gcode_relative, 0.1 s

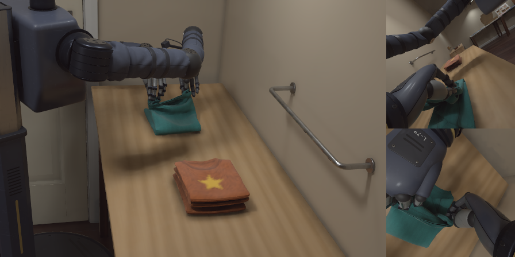R 588 -47 91, -27 -51 -81, 38 72 -58, 0, tips 14 61 115, 21 46 121, 3 53 125, -13 48 122, -28 51 109. L 458 2 92, -26 -48 -84, 29 79 -54, 0, tips 16 -41 125, 22 -52 126, 9 -53 126, -13 -47 121, -27 -49 109. Camera -617 -1355 864, 62 64 -46, 75 -66 7

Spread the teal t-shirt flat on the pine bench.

T1 G91 G1 X0.3 Y1.4 Z-2.5 A-0.6 B0.4 C0.0 S0.0
T2 G91 G1 X0.8 Y1.5 Z-2.6 A-0.3 B0.2 C0.0 S0.0
